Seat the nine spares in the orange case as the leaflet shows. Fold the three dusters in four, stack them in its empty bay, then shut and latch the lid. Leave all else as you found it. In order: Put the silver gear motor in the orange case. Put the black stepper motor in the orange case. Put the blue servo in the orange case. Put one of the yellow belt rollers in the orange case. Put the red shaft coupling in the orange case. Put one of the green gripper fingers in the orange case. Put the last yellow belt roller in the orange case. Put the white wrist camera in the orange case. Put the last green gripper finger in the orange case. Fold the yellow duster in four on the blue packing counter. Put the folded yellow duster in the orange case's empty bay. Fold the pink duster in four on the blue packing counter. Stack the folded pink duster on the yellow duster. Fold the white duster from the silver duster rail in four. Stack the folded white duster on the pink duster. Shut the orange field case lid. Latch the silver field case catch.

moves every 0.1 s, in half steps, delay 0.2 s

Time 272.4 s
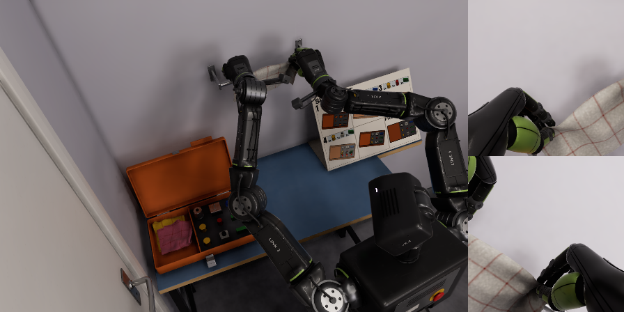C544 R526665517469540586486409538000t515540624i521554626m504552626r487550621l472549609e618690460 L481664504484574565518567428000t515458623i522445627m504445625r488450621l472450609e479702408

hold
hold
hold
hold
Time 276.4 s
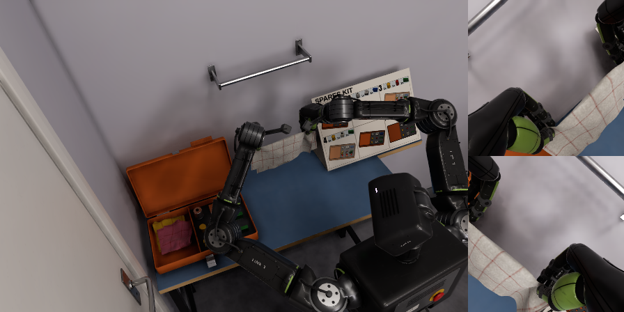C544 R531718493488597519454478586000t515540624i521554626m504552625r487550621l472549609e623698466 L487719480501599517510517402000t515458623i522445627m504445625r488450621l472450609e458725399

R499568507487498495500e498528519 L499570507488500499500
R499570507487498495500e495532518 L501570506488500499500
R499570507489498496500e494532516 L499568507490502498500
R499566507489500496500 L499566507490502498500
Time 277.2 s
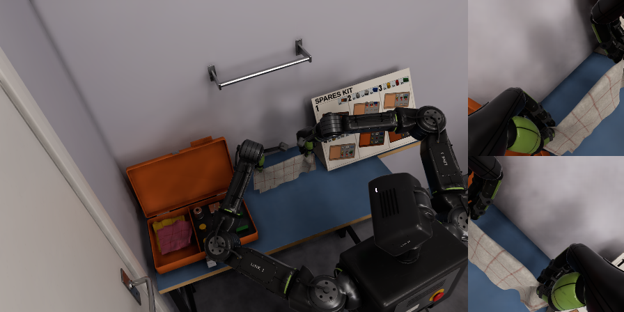C544 R530749496496600501452497588000t515540624i521554626m504552625r487550621l472549609e621710473 L486750483503600501509501400000t515458623i522445627m504445625r488450621l472450609e456738399

hold
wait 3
R502500499
R504506498 L503506496
R503516496 L503516496
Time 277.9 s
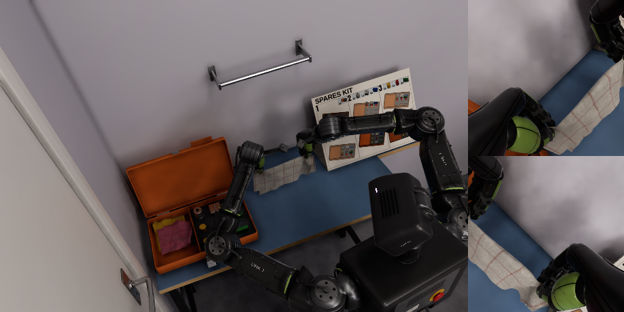C544 R530751496497600501452498588000t515540624i521554626m504552625r487550621l472549609e620711474 L486751483503600500508500400000t515458623i522445627m504445625r488450621l472450609e456739399

R503528496 L502528495502500499500
R504538494501498502500 L502536495
R506540493 L501540493503500501500
R506536489503500501500e504508505 L504538489503500501500
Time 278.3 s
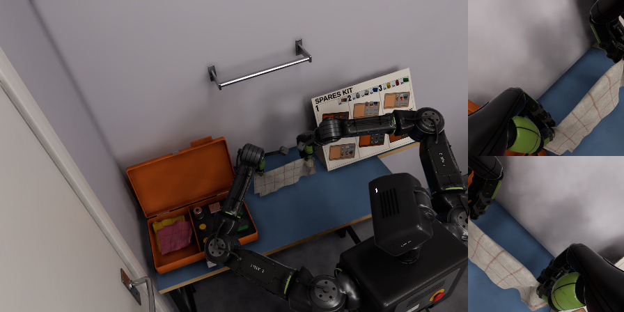C544 R530754496497600501452498588000t515540624i521554626m504552626r487550621l472549609e621713475 L486755483503600501508500400000t515458623i522445627m504445625r488450621l472450609e455742398

R508528479504500500500 L508528479504500500500
R510518469505500502500 L510520469505500502500
R514516463506500504500 L511516462505500502500
R513516461506500504500 L512514459505500502500
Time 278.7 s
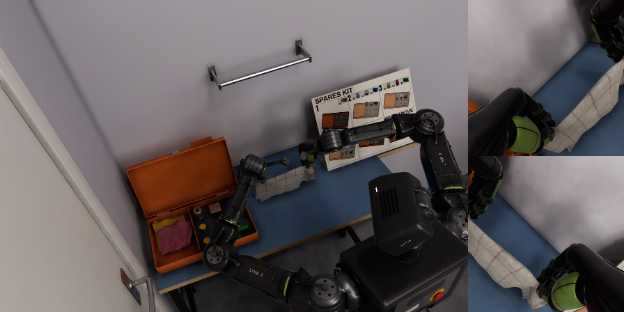C544 R531762494496600503452496588000t515540624i521554626m504552625r487550621l472549609e622715476 L487763480503600503508503400000t515458623i522445627m504445625r488450621l472450609e453747394

R513516461507500501500 L513516461507500501500
R513516461507500501500 L513516461507500501500
R513518461507500501500 L513518461507500501500
R514518463505500502500e496496497 L511518462508500503500
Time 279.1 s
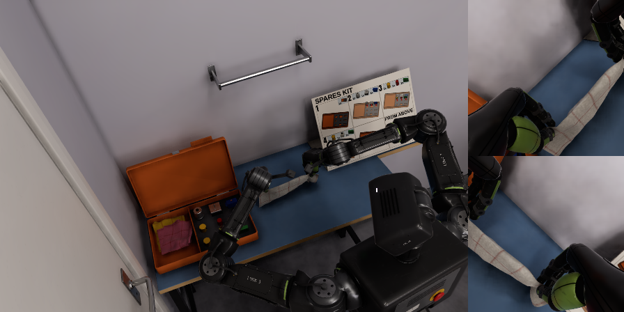C544 R534767486494600508452490587000t515540624i521554626m504552625r487550621l472549609e624715476 L489767473501600508509508401000t515458623i522445627m504445625r488450621l472450609e450750387

R511518462505500502500 L512518464506500504500
R511518462508500503500 L514518463505500502500
R512522464508500503500 L514520463507502501500
R512524464508500503500 L512522464507502501500e490506459
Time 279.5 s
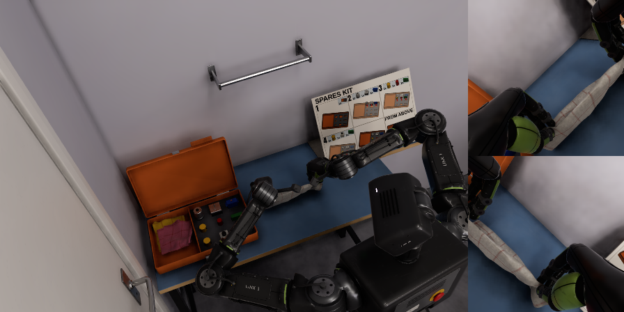C544 R536771478493599513453485587000t515540624i521554626m504552626r487550621l472549609e623715476 L491771465499599513509513401000t515458623i522445627m504445625r488450621l472450609e447753379

R511526466507500501500 L511524466508500503500
R512528468507500501500 L510530469508500503500
R511530471508498503500 L511532471507500501500
R510528473508500503500 L510530473507500501500
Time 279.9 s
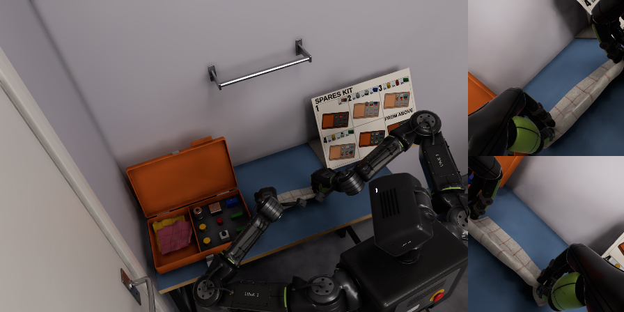C544 R538776471491598519453479586000t515540624i521554626m504552626r487550621l472549609e620717476 L493776458498598519508519402000t515458623i522445627m504445625r488450621l472450609e445755371

R509522476505500502500 L508522479505500502500
R507516481503500501500e482504500 L508516483504500503500
R505508491 L504508489
hold
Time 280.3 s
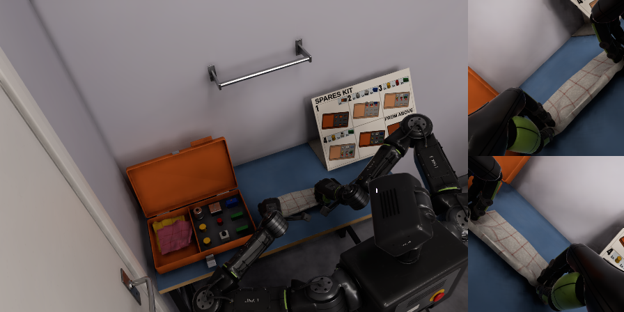C544 R539782466489597524453474584000t515540624i521554626m504552626r487550621l472549609e615720477 L495783452497597524508524403000t515458623i522445627m504445625r488450621l472450609e445758365

hold
hold
R502498499501500502500
hold
L503498501
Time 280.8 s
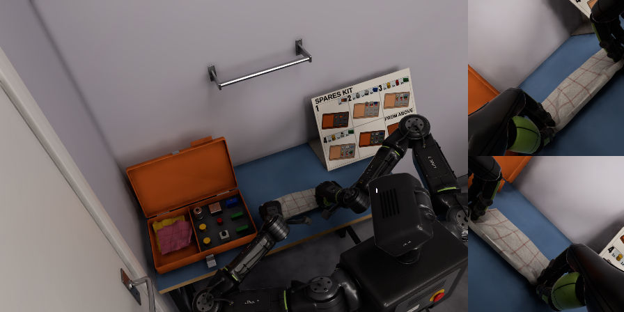C544 R540784465489596524453474584000t515540624i521554626m504552626r487550621l472549609e614720477 L495784451496597525508525403000t515458623i522445627m504445625r488450621l472450609e445758363

hold
L503498501
hold
hold
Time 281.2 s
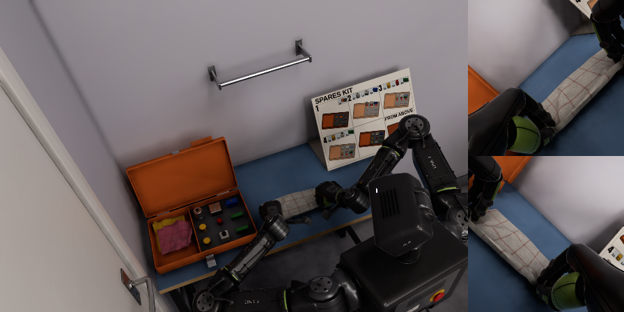C544 R540784465489596525453473584000t515540624i521554626m504552626r487550621l472549609e614720477 L495784451496597525508525403000t515458623i522445627m504445625r488450621l472450609e445758364

R505498496 L503496496t501488496
Rt501506497i500496498m500502499r500505501l499505501 L504496494t501496498i499505498m501499500r500495501l499495501
R505498496t500492500i500510501m500511500r500515501l499514501 Lt500509500i499493499m500490500r499485501l498486501
Rt500483501i500515500m500513500r500519501l500520500 Lt500519501i500485499m500489500r500482501l500478500
Rt500482501i500516499m500515500r501512500 Lt500520501i500484499m500487500r500488500l501483499
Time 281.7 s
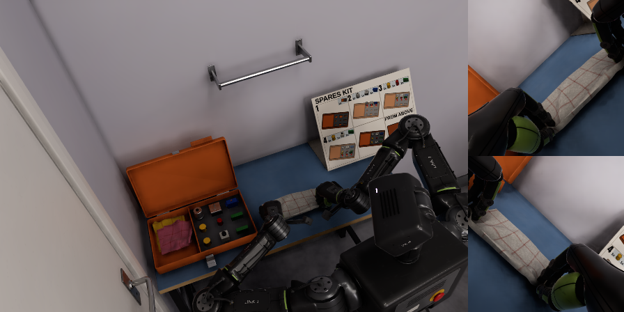C544 R540784464489596525453473584000t515540624i521554626m504553625r487551621l472550609e614720477 L495784451496597525508525403000t515458623i522445627m504445625r488449621l472449609e445758363

Ri500510499m500510500r500509500l501507499 Lt500512501i500490500r500492500
Rt500496500l501506499
Rr500503500 L504496498r500497500l501499500
hold
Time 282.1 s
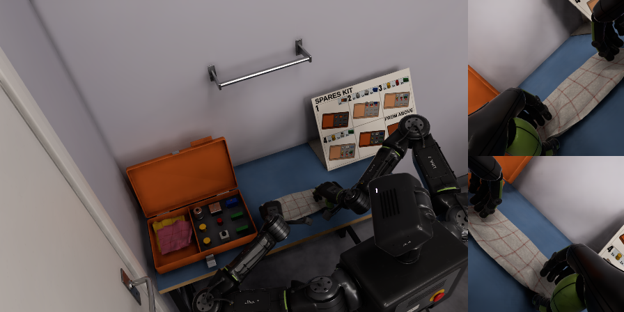C544 R540784464489596525453473584031t515524624i521570625m504569625r488569622l472569609e614720477 L495784451496597525508525403032t515477624i521430625m504430625r487431622l472427609e445758363

Rl500501500
R501496497
R503496492496500497500 L504496494497500499500
R505494487492500497500 L505494487492500497500
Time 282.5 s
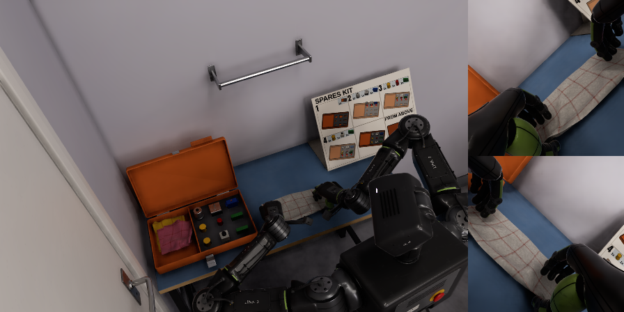C544 R540784464489596525453473584034t515522624i521571625m504571625r488572622l472574609e614720477 L496784451496597525508525403034t515478625i521429626m504429625r487428622l473426609e445758363

R509492481488500497500 L508492479488500497500
R511488477484500494500 L509488476483500497500
R508480483484500494500 L508480483485500496500
R503472496488500497500 L503472496487500495500
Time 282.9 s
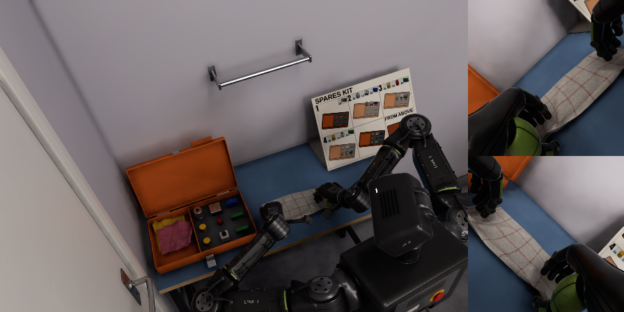C544 R541783461491598518453480586034t515522624i521571625m504571625r488572622l472574609e614719477 L497783447498598518508518402034t515478625i521429626m504429625r487428622l473426609e444757364

R500468504490500498500 L500466504489500496500
R502466508490500498500e521480493 L499464507490500498500
R499464507490500498500 L501464506490500498500
R499464507490500498500 L501466506490500498500
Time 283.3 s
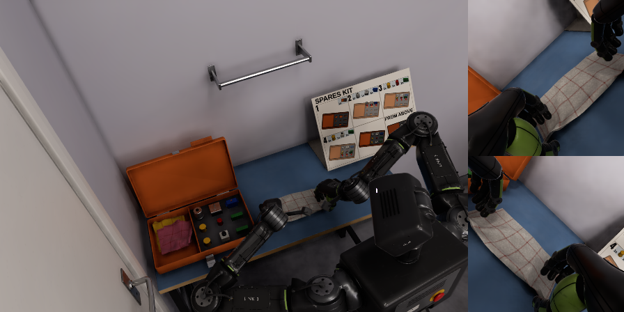C544 R541778459494599510452488587034t515522624i521571625m504571625r488572622l472574609e618717476 L497778446501600510509510401034t515478625i521429626m504429625r487428622l473426609e444754367

R501470506492500497500 L501470506493500499500
R502480504 L500478504496500500500
R501488502 L501488502
R503494501500500500500
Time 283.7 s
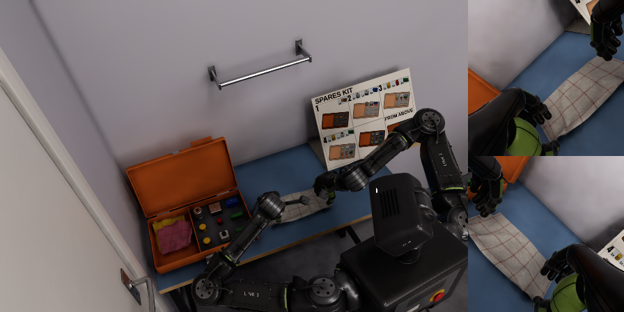C544 R541771461496600502452496588034t515522624i521571625m504571625r488572622l472574609e621714475 L497771447503600503508503400034t515478625i521429626m504429625r487428622l473426609e445750372

L502496499500500500500
R502498499
R504498498t500494500i500506500m500506500r500506500l500506500 L502498499500502500500t500505500i500495500m500494500r500495500l500494500
R512496503 L505498502500508500500t500513500i500487500m500487500r500488500l500488500
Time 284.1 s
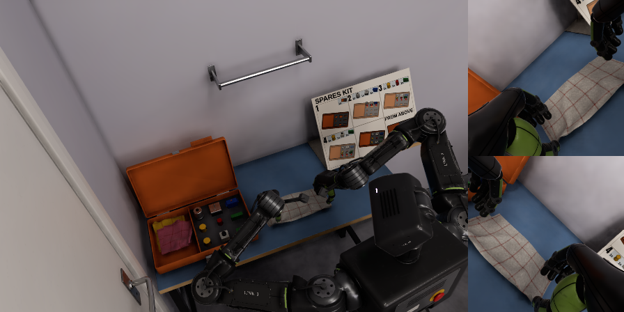C544 R541770461496600502452496588034t515522624i521571625m504571625r488572622l472574609e622713475 L497770448503600502509502400034t515478625i521429626m504429625r487428622l473426609e445750373

R527494510 L507498506500514500500m500488500r500488500l500489500
R541490516 L511498508501522502500
R551488520 L514496511501528502500l500498500
R557486522501502502500 L515496513501532502500l500499500
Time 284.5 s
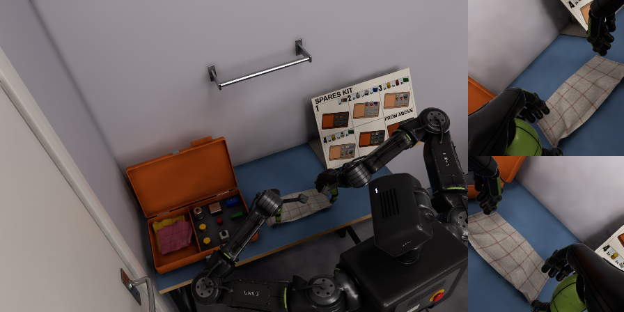C544 R545769463496600502452496588045t515517624i521577625m504577625r488577622l472579609e625713475 L497770449503600502501502400057t515489625i521417626m504417625r487417622l472415609e445750373

R557486522 L515496513501534502500e501498506
R555486523e569504483 L514496511501532502500
R555488523 L514496511501532502500
R555486523502502499500 L514496511500532500500
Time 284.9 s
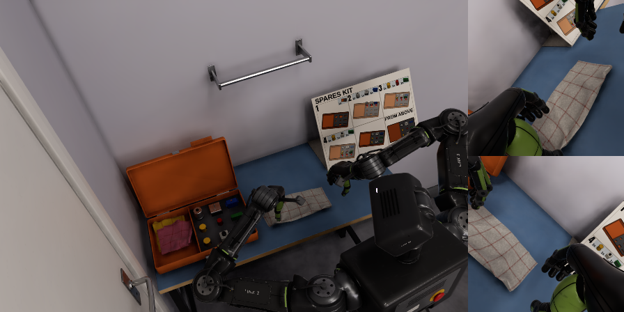C544 R556767468495600502453496588046t515517624i521577625m504577625r488578622l472580609e640716474 L500770451502600501477502403060t515491625i521416626m504416625r487415622l472413609e446751375

R557488522 L515498513502532499500
R556488520 L515496513503534501500
R555488523 L514498511501534502500
R555490523 L514500511501532502500
